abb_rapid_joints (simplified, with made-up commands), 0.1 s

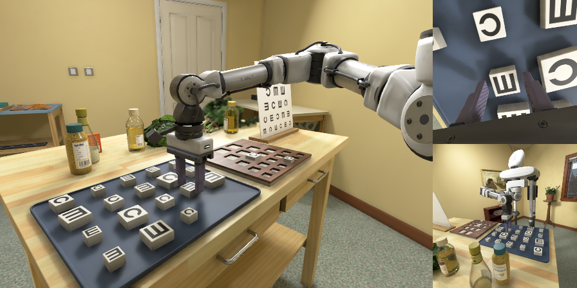R joints 47 103 -96 116 -80 80 -23, 673 82 30, 0 -1 -100, 100 2 0, 51. Torso joints 655. Base. Camera 284 430 288, 63 -72 -29, -75 -66 1
MoveAbsJ [46.8,103.2,-95.5,116.1,-80.5,79.7,-23.2], v10, fine, tool0;
g_MoveTo 50.9;
Set_torso [655.4];
Set_base [0.0,0.0,0.0];

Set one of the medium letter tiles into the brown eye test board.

MoveAbsJ [46.8,102.8,-96.1,116.2,-81.1,79.2,-23.0], v50, fine, tool0;
